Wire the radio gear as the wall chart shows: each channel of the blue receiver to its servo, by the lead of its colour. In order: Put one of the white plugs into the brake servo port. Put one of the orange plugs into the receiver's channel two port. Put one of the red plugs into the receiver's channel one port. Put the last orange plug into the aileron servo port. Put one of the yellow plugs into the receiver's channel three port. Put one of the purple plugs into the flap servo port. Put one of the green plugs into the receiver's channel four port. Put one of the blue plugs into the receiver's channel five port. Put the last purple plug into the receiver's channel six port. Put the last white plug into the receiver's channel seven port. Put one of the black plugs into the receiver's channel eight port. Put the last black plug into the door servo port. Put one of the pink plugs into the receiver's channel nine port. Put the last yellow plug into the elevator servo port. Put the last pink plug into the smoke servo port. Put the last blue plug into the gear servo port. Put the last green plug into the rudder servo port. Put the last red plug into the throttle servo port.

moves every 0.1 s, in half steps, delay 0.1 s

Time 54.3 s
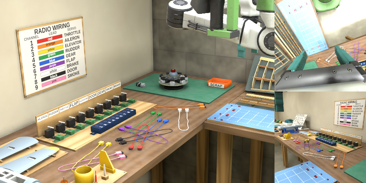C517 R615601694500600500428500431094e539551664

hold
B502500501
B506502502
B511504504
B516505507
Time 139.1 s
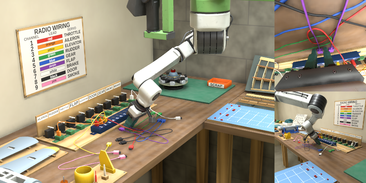C517 R483682700455582535438500422025e565591724

R500500500500500500475
hold
hold
hold
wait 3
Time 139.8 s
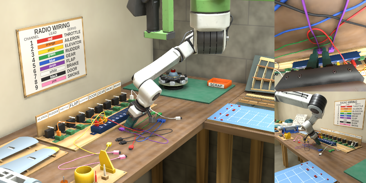C517 R483682700455582535438500422017e565591724

hold
R501490498
R503478499500502500500
R510460501499508497500
R520446498495516494500
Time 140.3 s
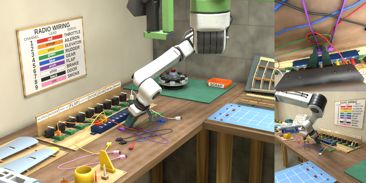C517 R483680700455582536438500422017e565590725

R530432497492528491500
R545426497489542488500
R563432501486554490500e525484499
R579446501488562492500e539498497
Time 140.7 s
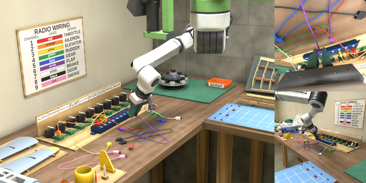C517 R490666700468586539423500436017e567582726

R592468506491570495500e546514493
R598486509493574496500e553522491
R603500511497572497500e561530485
R603510511503570499500e564530484
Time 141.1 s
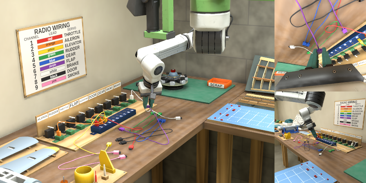C517 R509658701492591542402500481017e578584725

R598522509504566499500e546512487
R590532507507560498500e525492495
R583540503510552495500e509500497
R576548498513544493500e501512498
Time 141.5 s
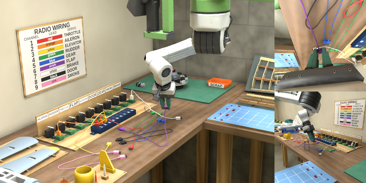C517 R530663703513589543404500530017e588586722

R564552497513538493500e492518500
R556550496511532493500
R543546497508524494500
R530542497506516495500
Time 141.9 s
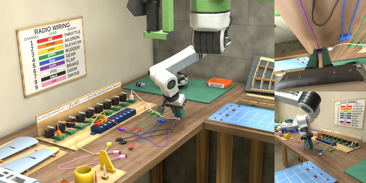C517 R544673703530584545417500556017e588590721

R517532499503510497500
R509522499
R503514499
R500510500500500500511
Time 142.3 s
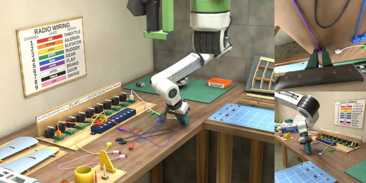C517 R549681702536582544422500563017e588596720

hold
hold
hold
hold
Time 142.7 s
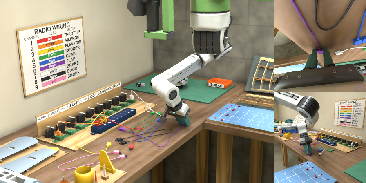C517 R549682702536582544422500563027e588597719

hold
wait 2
R498486499500496500500
R494470498499490502500
R488448498497480503500e504460508
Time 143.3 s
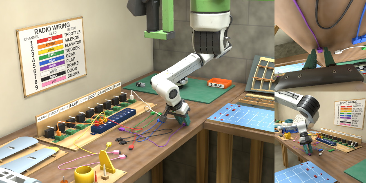C517 R548679702534583545420500560028e588594720

R482428497495470503500e502438513
R470416495495460503500e493424517
R456414493493452502500
R442426490491448501500
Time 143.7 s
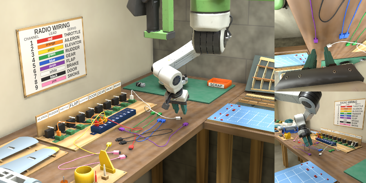C517 R543664701521585549408500540028e588583723

R429444486491446501500
R415468484491444501500
R407484484489444501500e450468507
R402496484489444501500
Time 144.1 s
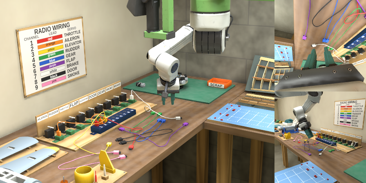C517 R527654698500588547400501499028e579568726

R402502484490444499500
R401508482490444497500
R398512483490446497500
R398522483492448498500
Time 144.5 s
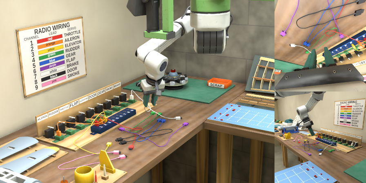C517 R505655694484592537409501458028e566563727

R403532482492452498500
R417542485495460496500
R435544488497470497500
R454538492496482499500
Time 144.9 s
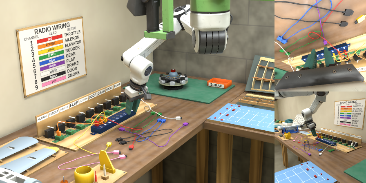C517 R484664691476594525430501429028e549565726

R474526496498490499500
R489514496
hold
hold
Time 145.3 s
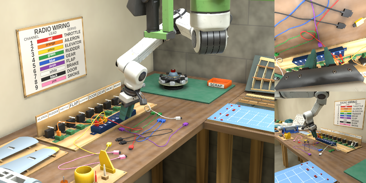C517 R480667690475594523433501426028e545568725

hold
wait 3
R500504513504500508500e515512505
R501514525512500514500e524524505
R502534534519500520500
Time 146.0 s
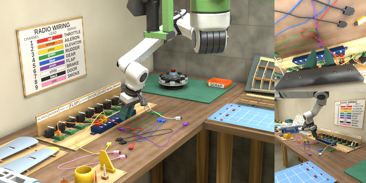C517 R480668692472592526433500426028e547569725

R501548532521500525500
R500548521517500520500
R500538508511500512500
R496522499
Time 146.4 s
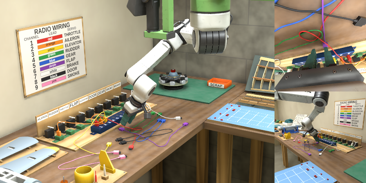C517 R480678697459583537433500426028e552580726

R494506492
R488500486
R485500481
R486504483
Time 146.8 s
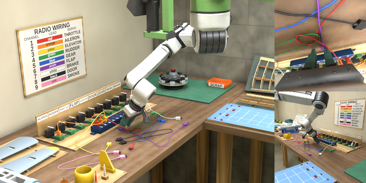C517 R478680695458582538433500426028e549585724

R491510489
R495512496
R500512500
hold
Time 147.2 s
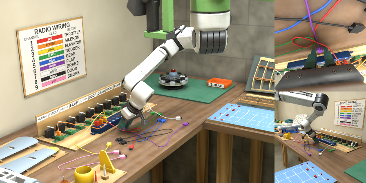C517 R476682694458582538433500426028e547587724

hold
hold
R500500500500500500472
hold
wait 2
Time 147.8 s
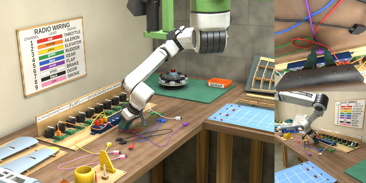C517 R477682694458582538433500426023e547588724

hold
hold
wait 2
R500494500
R500490500
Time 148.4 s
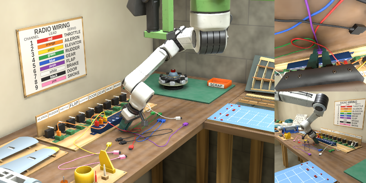C517 R477682694458582538433500426017e547588724

R497480503
R494472505
R491458508
R486448512
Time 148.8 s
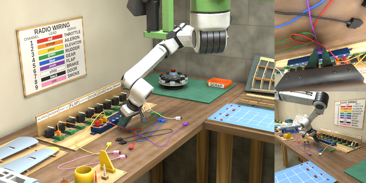C517 R476677694458582538433500426017e547584724

R479440514
R473436513500502500500e497456503
R469438513499508497500
R466446515495516494500
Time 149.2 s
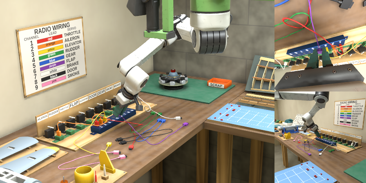C517 R471664697459582539432500427017e546574725

R464458516488530490500
R464470516483544486500
R461482517473558485500
R461492517465570485500
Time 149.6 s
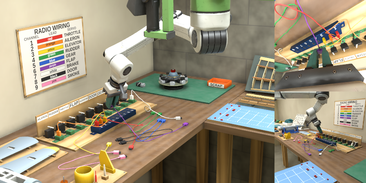C517 R463656701476589538415500447017e539569724

R461496517458574487500
R461498517455574490500
R463500518453572498500e494554494
R464502516448568505500e508562496
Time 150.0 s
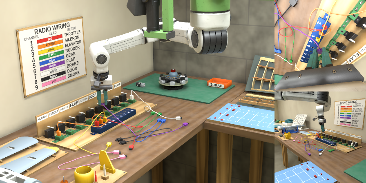C517 R454655705500599513400500501017e531576721

R467504517444558512500e526570498
R467508517442548520500
R467516517437538529500
R466518517435530534500
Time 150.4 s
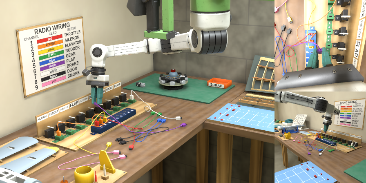C517 R447657708488595472409501541017e535591720

R468524515439522535500
R471528514446516533500
R476530511458510529500
R481530509470506522500
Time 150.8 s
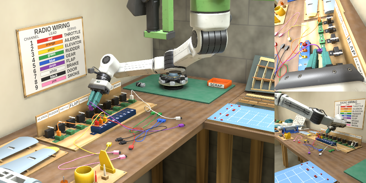C517 R440662712460568439416501555017e539611714

R486524504483504514500
R493516502492502506500
hold
R500502500
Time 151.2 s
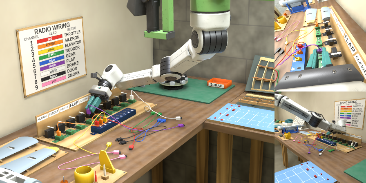C517 R438666713453557432418500557017e534617708

hold
hold
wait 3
R503510497503500505500
R506520495507500513500
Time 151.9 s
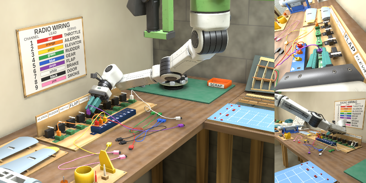C517 R438667713453557432418500557017e533617708

R506524495509500513500
R505520497507500511500
R505516497505500506500
R505510497
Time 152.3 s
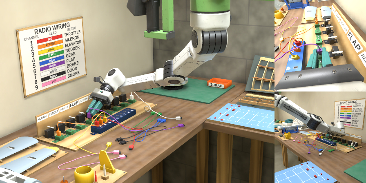C517 R439672712448556435418490557017e538622707

R503504497499500497500
R503504497496500492500
R500506500491500487500
R497508501490498484500
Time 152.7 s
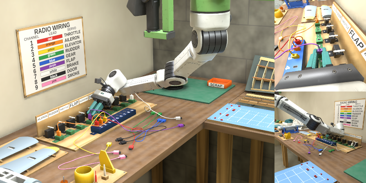C517 R439672712449556435418491557017e538622707

R498512499493498487500
R498514499
R499518497
R501518498
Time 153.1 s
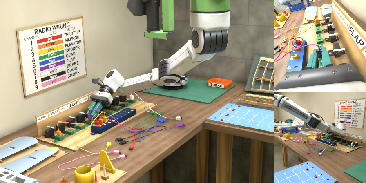C517 R439673712453555431417500556017e532620706

R501516498
hold
hold
R501504498
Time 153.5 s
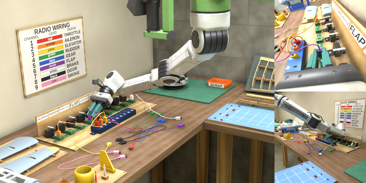C517 R439674712453555431417500556017e531620705

R501498498
hold
R501496498
hold
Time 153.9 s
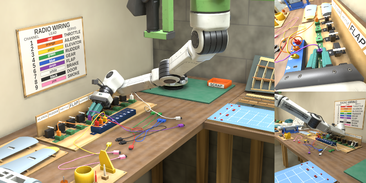C517 R439674712453557432418500557017e532620706

hold
R501496498499500502511
hold
hold
hold
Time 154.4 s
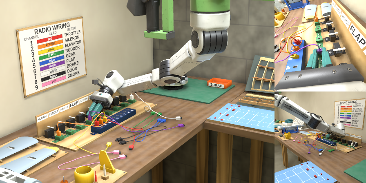C517 R439674712453557432418500557017e533620706

hold
hold
hold
hold
R507492511
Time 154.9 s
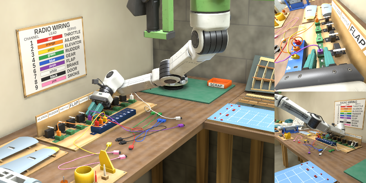C517 R439673712453556432418500557028e532620706

R516480522
R529460536503500499500
R540444546506500495500
R559434547514498490500
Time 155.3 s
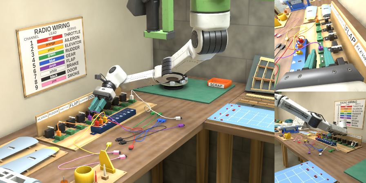C517 R443667717453558433418500557028e535618708

R573434541524496482500
R585446530537496474500
R595464519547496469500
R601482512552494466500
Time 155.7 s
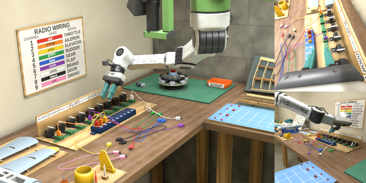C517 R462654726467581451416500555028e557605720

R601496510555494463500
R602506509557494463500
R602512509559494464500
R600522510557494465500
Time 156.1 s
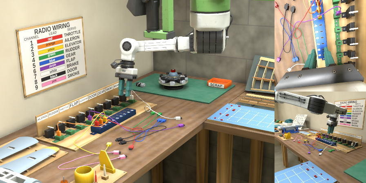C517 R482655728490598484414499552028e568593724

R596530509554494467500e517450507
R584540507546494472500e510474503
R567544506536496480500
R547538504523498486500
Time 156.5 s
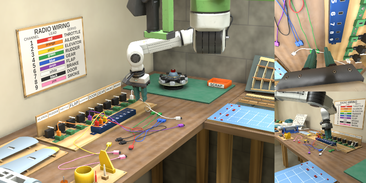C517 R501662729511597521412499548028e574582725

R529528501513500491500
R515514500506500495500
hold
R500500500
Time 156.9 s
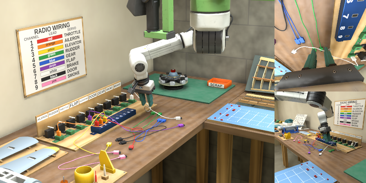C517 R507667730516594530412500548028e574582725

hold
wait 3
R499510496505498497497
R498520493513496493500
R496534492523496488500
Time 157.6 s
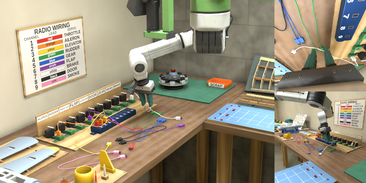C517 R507668730517593531412500547028e573583725

R499546496528496485500
R505548506524496489500
R511542518518498491500
R517528533510500495500
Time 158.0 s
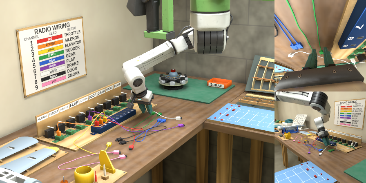C517 R507677729523585547410500544025e562587725

R519516539
R521508542e527502500
R518504535
R513502525
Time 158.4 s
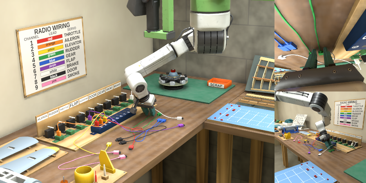C517 R511682737526582551410500544025e563588725

R508500515
R504500508
hold
hold
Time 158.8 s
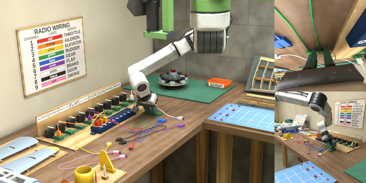C517 R513682741525582551410500544025e565588725

R500500500500500500475
hold
hold
hold
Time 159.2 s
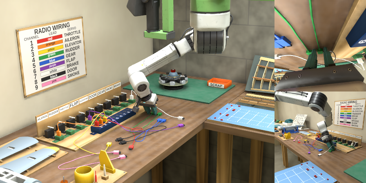C517 R513682741525582551410500544025e565588725

hold
hold
hold
hold
R499496497
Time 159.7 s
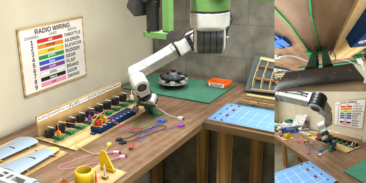C517 R513682741525582551410500544017e565588725

R498494493
R493492483
R487490473
R483488461
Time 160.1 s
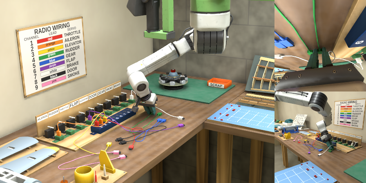C517 R512681739525582551410500544017e565588725

R479484454
R476474449
R476464451
R481446454496500501500e489482503
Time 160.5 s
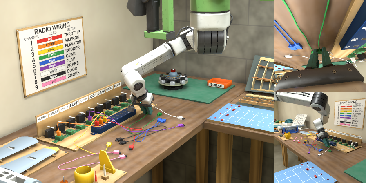C517 R507676729525582551410500544017e560587725

R481432454490502505500e503478503
R481422448482504509500e515474505
R477420439476506511500
R472428422467508517500
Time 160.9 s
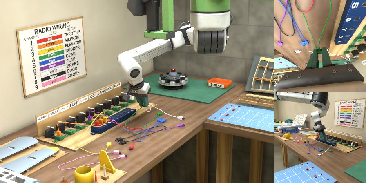C517 R501659716521589540411500546017e560581726

R466440406460508521500
R459454395457508524500
R455466394454510526500e514546494
R450480418452508527500e524566489
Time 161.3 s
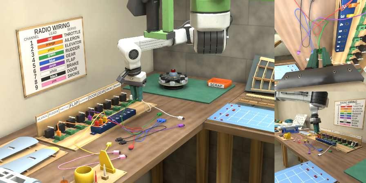C517 R494649697508599515414500551017e563582726

R443492449451506531500
R435504488448506534500
R428514522447504536500
R423526554446504538500
